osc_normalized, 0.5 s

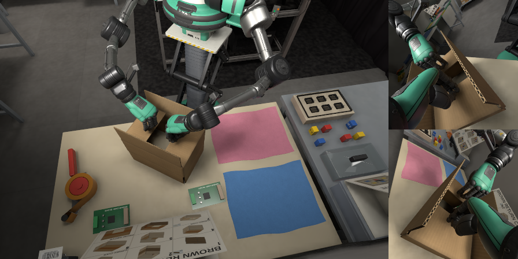R 523 88 1005, 7 0 -100, -5 100 0, 0, tips 14 51 118, 23 49 125, 3 50 125, -13 51 122, -27 53 109. L 513 216 1005, 6 1 -100, -5 100 1, 0, tips 11 -44 120, 23 -51 125, 3 -51 126, -13 -51 121, -27 -53 109. Base. Camera 835 454 1711, -45 -25 -86, -49 87 0

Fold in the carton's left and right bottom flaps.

[-0.002, -0.028, 0.099, 0.000, 0.000, 0.000, 1.00, -0.014, -0.011, -0.014, 0.009, 0.002, 0.001, 0.000, 0.000, 0.000, 0.000, 0.000, 0.000, 0.000, 0.000, 0.000, -0.005, 0.030, 0.089, 0.000, 0.000, 0.000, 1.00, 0.000, 0.000, 0.000, -0.008, 0.005, -0.009, 0.000, 0.000, 0.000, 0.000, 0.000, 0.000, 0.000, 0.000, 0.000, 0.000, 0.000, 0.000]
